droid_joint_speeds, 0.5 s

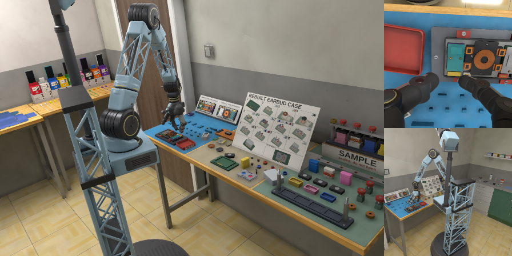R joints -32 30 11 126 -13 25 -50, 449 344 80, 1 1 -100, -23 97 0, 28, tips 0 -26 176, 30 125 157, 0 26 178, -30 123 159. Torso joints 556. Camera -138 -1312 851, 34 85 -41, 90 -42 -12

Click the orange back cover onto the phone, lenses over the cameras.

[0.39, 0.12, 0.01, -0.29, 0.03, 0.17, -0.44, 0.82, 0.000, 0.000, 0.000, 0.000, 0.000, 0.000, 0.000, 0.000, 0.000, 0.000, 0.000, 0.000, 0.000]
